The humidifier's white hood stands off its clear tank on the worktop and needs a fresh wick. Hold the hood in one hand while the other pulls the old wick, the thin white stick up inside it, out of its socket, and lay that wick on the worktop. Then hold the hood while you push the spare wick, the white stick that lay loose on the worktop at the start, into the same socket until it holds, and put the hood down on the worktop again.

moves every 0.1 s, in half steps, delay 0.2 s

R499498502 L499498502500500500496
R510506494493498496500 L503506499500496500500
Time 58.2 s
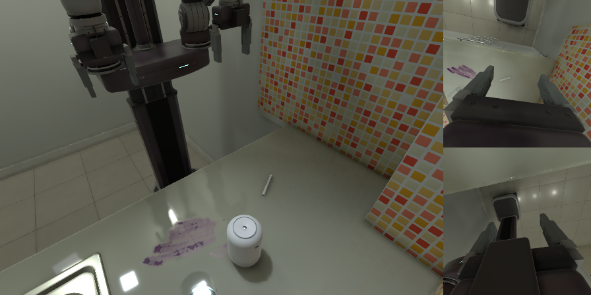C540 R429559381499600500418500443094e402461431 L506554420500600500582500557094e482462475

R525518480483496490500 L507518492500488500489
R545532466475496484500 L513534485500478500500
R562546450470494481500 L522548478500468500492
R575554441468492480500 L525556473498464499500
R578554439467492477500 L526558471498462499492
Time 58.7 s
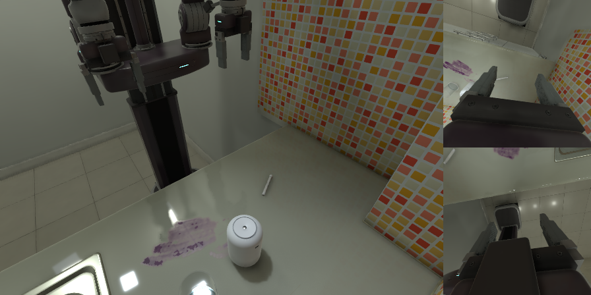C540 R436564376507599488419499441094e404462430 L508559417500600500575500566074e484464471

R578552439466494474500 L525558473500462500500
R576552439465496473500 L525558473500462500492
R575552444466496474500 L522556473498462499500
R577550445466496474500 L523558472498460499492
R580548444467496472500 L525558473498462499500
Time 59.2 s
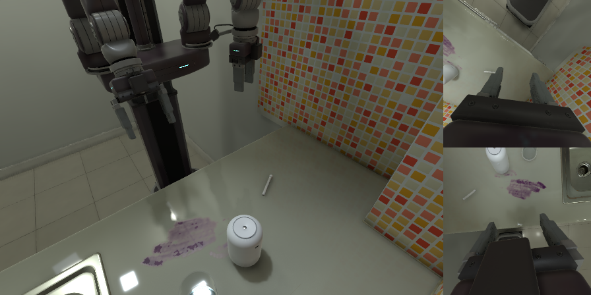C540 R456579359528588462422497437094e415471417 L515575409500600501548500588058e491472458

R576550442467496472500 L525558473498462499492
R575550444468496471500 L525556473498462499500
R574550445468496471500 L523556472499462497492
R573550447472498473500 L523558472499462497500
R571550448478498478500 L523558472498462499496
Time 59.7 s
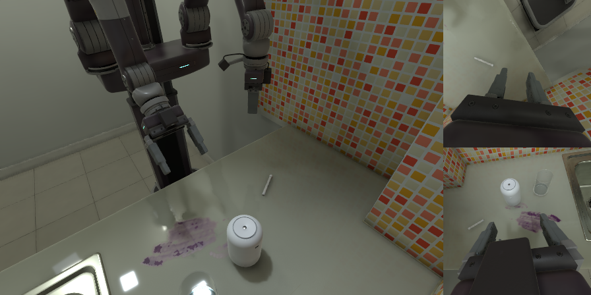C540 R477593343547566442423498436094e429489402 L522590401500600500515500599034e498484447

R562544455486498485500 L523550476498466499500
R548534467493498492500 L517538482498474499500
R529520482 L508520491498484499500
R510506494 L501506498
hold
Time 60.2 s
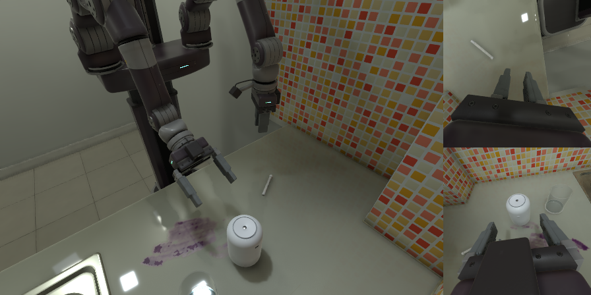C540 R493605331556551435424500435094e439512394 L528603395500600501486499599030e504497439

hold
hold
hold
hold
hold
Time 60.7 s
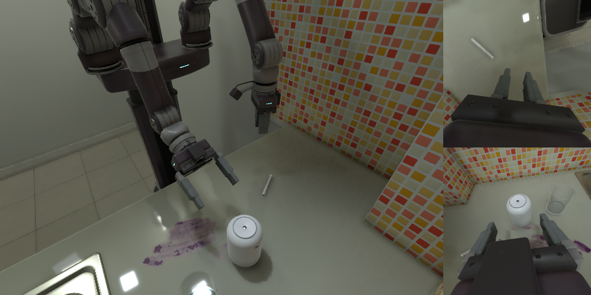C540 R493605331556550435424500435094e440514393 L528604395500600500484500599030e504498438

R498496503 L498496503
hold
hold
hold
R506514490
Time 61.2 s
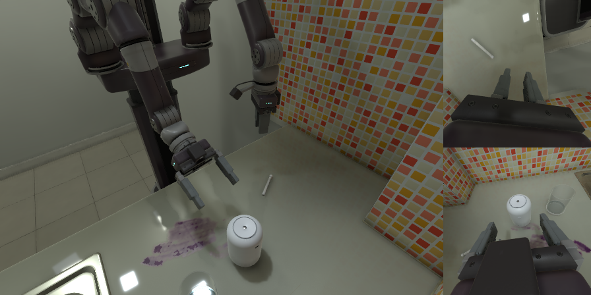C540 R493605331556550434424500435094e440514393 L528603395500600500484500599030e504497438

R514532476
R526550457
R535558446498502499500
R541558443
R545548445
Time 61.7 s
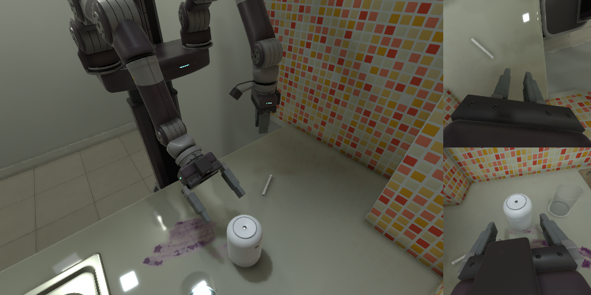C540 R498613324556550434424500435094e441522390 L528603395500600500484500599030e504498438

R542538450
R537530459
R526520471
R514512483
R506502494
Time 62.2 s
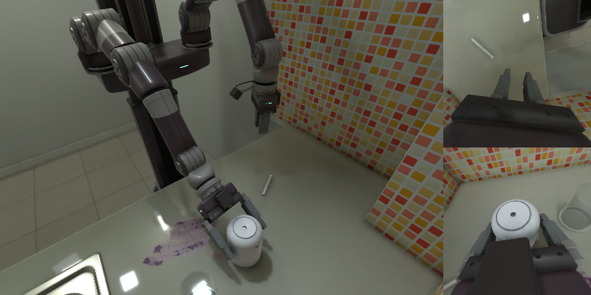C540 R509625311556550434424500435094e444545387 L528603395500600500484500599030e504497438

R500498500
hold
R499498502500500500479
R499498502
hold
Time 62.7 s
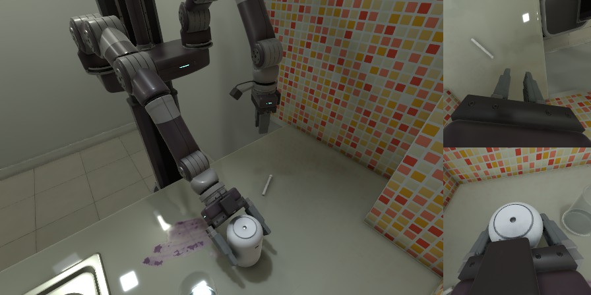C540 R510626309556550434424499435094e444550387 L528603395500600500484500599030e504497438

hold
hold
hold
R498486503 L496500500500498500500
R494474506 L492504498500496500500
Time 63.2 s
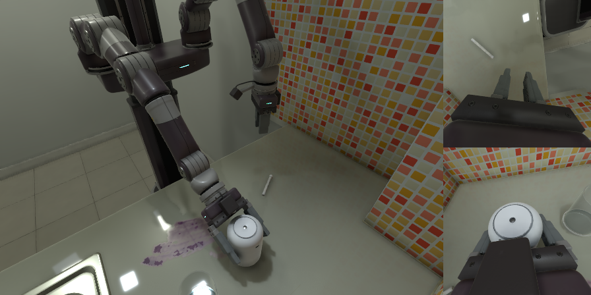C540 R510626309556550434424500435084e444550387 L528603395500600500484500599030e504497438

R481464521 L488506498500492500500
R462464543 L488510498500488500500
R449466563501500498500 L486510497500488500500
R442472571504500497500 L486510497498488499500
R446480571510502487500 L484512496498488499500
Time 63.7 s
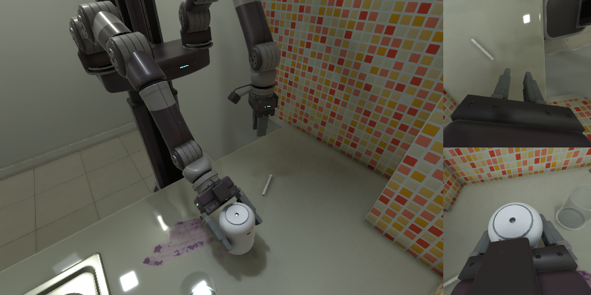C540 R505620315556550434424500435084e444539387 L526606394500600501478499598030e503499437

R456486565516502475500 L485512494500488500500
R469492558523502463500 L487512495500490500500
R479494553528504454500 L487510495498490499500
R484494553531504449500 L487512495498488499500
R484494553532504447500 L487510495500488500500
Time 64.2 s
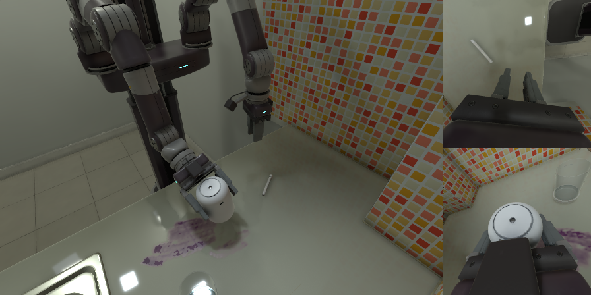C540 R493616332565546439425524439084e439525389 L522609392500600500468500595030e502501435

R481494554532504447500 L487510495500488500500
R482494552532504447500 L484512496500488500500
R482492552532504447500 L482512495500490500500
R480492551532504447500 L482510492500490500500
R479492553532504447500 L473506487
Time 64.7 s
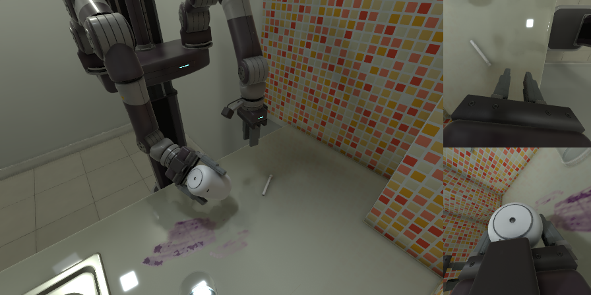C540 R489615346579529447445571457084e435529388 L518612390500600501458500591030e500504433

R479494553532504447500 L461502483498496499500
R479492550532504447500 L453500478
R479492550531504449500 L448498475
R482492540525504456500 L446498474
R488494530518502469500 L448498475
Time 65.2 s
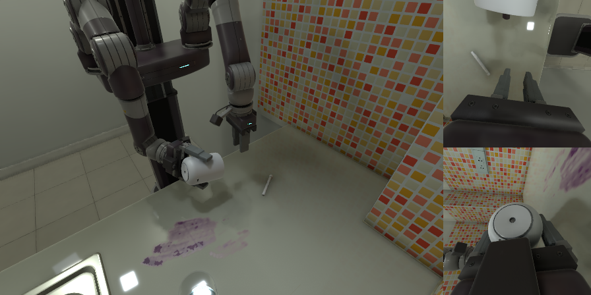C540 R484613358585506448483597485084e433539389 L509614385501600500454500589030e495506430

R493496517509500484500 L458500481
L469498485
L483498493499500502500
R501498503
hold
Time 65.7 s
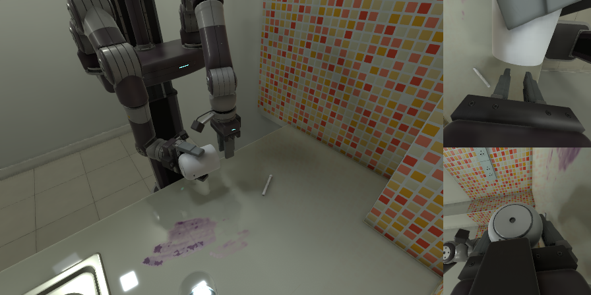C540 R481612363585496447502600496084e434546391 L498614379501600500454500589030e487508427

hold
hold
hold
L494494494499498502500
L489490487498498503500
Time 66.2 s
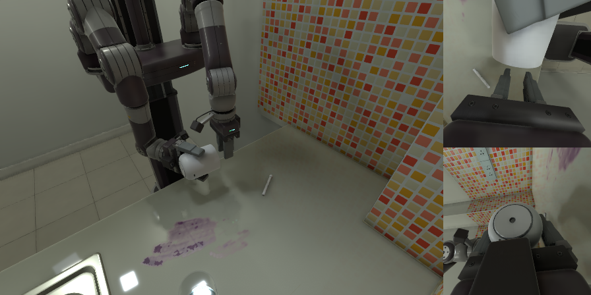C540 R481612363585496447502600496084e434546391 L498614379500600500454500589030e487508427

L482490483498498503500
L479492484498500503500
L483494490
L488496493
hold
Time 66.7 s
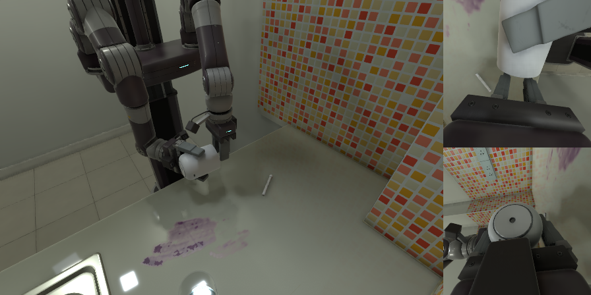C540 R481612363585496447502600496084e434546391 L494612375497600499453500588030e486508426

hold
hold
L501498503500500500470
hold
hold
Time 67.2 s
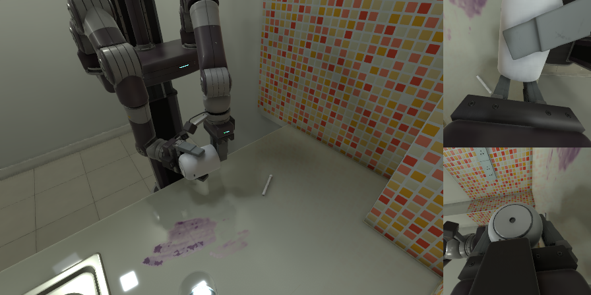C540 R481612363585496447502600496084e434546391 L493612374497600499453500588030e485509426

L498498503
hold
hold
hold
hold
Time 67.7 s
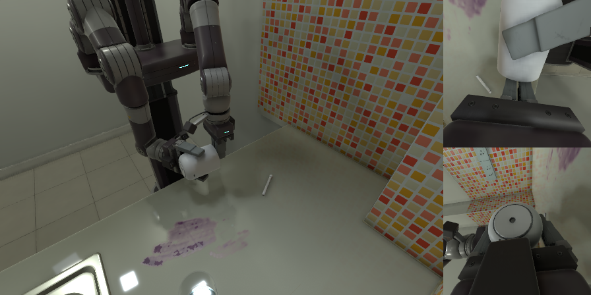C540 R481612363585496447502600496084e434546391 L493612375497600499453500588010e485509426

hold
hold
L503498504
L508498507
L515498511
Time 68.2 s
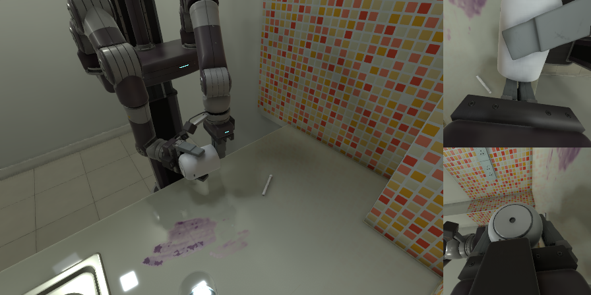C540 R481612363585496447502600496084e434546391 L493612375497600499453500588009e485509426

L523498515
L540498523
L556500531
L569500541
L573498541
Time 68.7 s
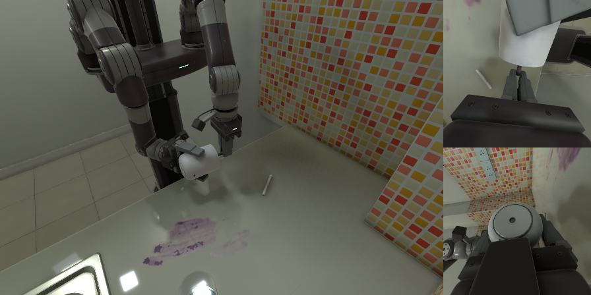C540 R481612363585496447502600496084e434546391 L500612378497600499453500588009e488508427

L560498536
L543500526
L522498515
L506498506
hold
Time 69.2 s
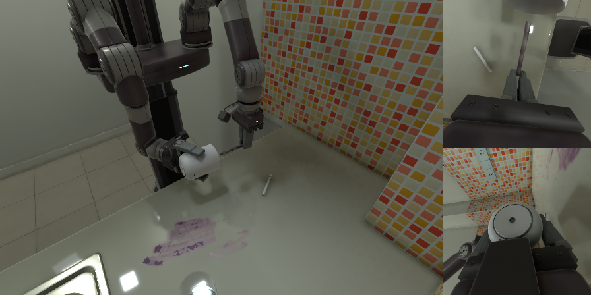C540 R482612363585496447502600496084e434546391 L515613386497600499453500588009e498506431

hold
hold
L509514500500488500500
L523534499501474498500
L538558498501460498500
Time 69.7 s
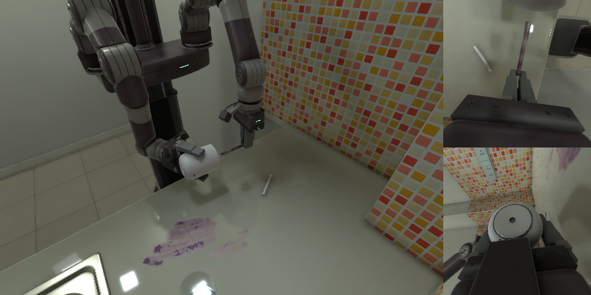C540 R481612363585496447502600496084e434546391 L515613386497600499452500588009e499506432

L546572496500452496500
L543574497500456496500
L531562499500466496500
L516548500499480497500
L504538500
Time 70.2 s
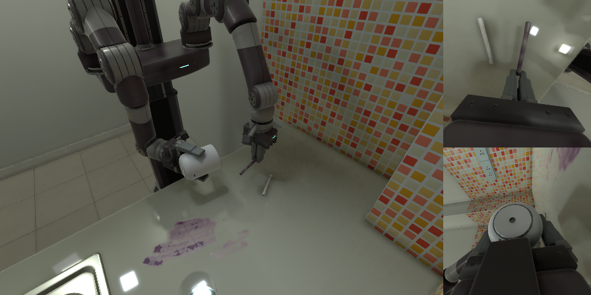C540 R482612363585496447502600496084e434546391 L526630385499600501424499565009e505521429

L499526502
L499516502498500499521
L499508502
hold
hold
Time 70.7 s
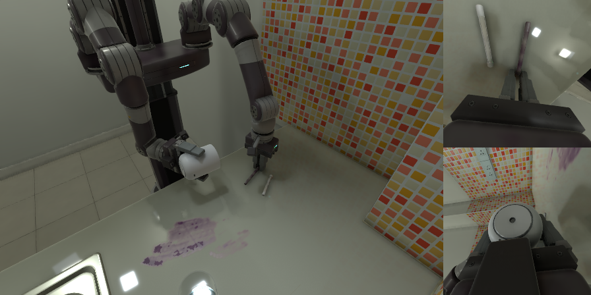C540 R481612363585496447502600496084e434546391 L527638385500600500421500561028e506530428

hold
hold
L499486502
L500474500
L506462490500496500500
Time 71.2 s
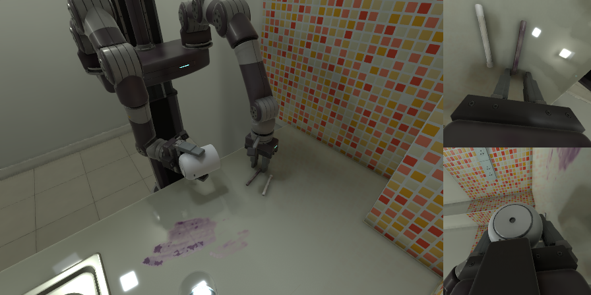C540 R481612363585496447502600496084e434546391 L527638385500600500421500561030e506530428

L514458476500490500500
L526460455500482500500
L530468443500476500500
L526474450500478500500
L517484470500486500500
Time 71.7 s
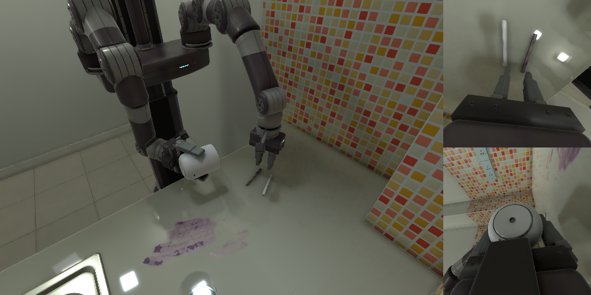C540 R481612363585496447502600496084e434546391 L531628378500600500415500553030e506528428

L507492488
hold
hold
hold
hold
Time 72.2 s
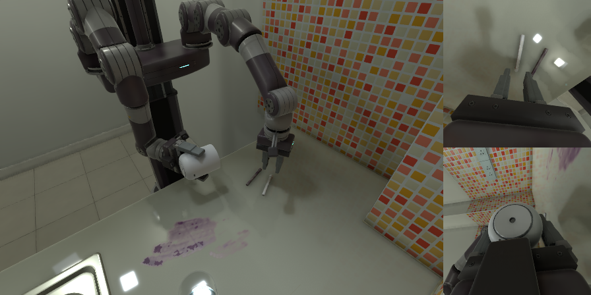C540 R481612363585496447502600496084e434546391 L534626372500600500411500545030e507536427

L501508507
L504518514
L506532522
L507540525498498499500
L505538519
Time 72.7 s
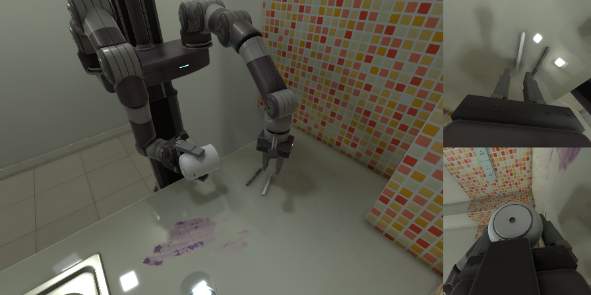C540 R481612363585496447502600496084e434546391 L535629373500600500411500545030e507536427

L503530511
L501520503
L499514502
hold
hold
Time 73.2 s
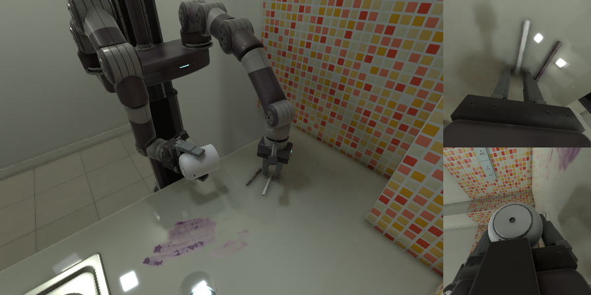C540 R481612363585496447502600496084e434546391 L536637376500600500411500545030e509542428

L498498503
L498498503500500500470
hold
hold
hold
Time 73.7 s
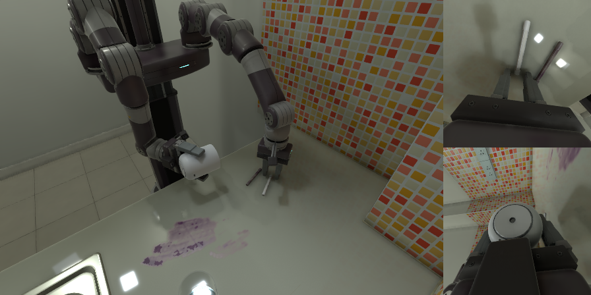C540 R481612363585496447502600496084e434546391 L536638376500600500411500545016e508542428

hold
hold
L499484502
L498466503500502500500
L484446512500514500500
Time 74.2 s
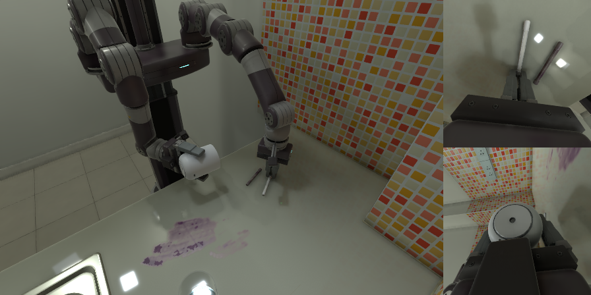C540 R481612363585496447502600496084e434546391 L536638376500600500411500545009e509543428

L468434524499530502500
L447426537499550502500
L432426547500564504500
L430430548500566504500
L435440542501558503500
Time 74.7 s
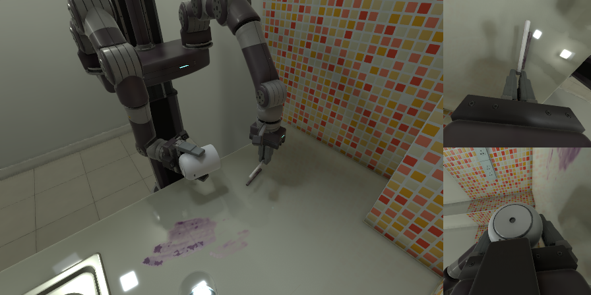C540 R482612363585496447502600496084e434546391 L528623381500600498426501567009e506523429

L451462523501536503500
L468484505501516503500
L483496497
hold
hold
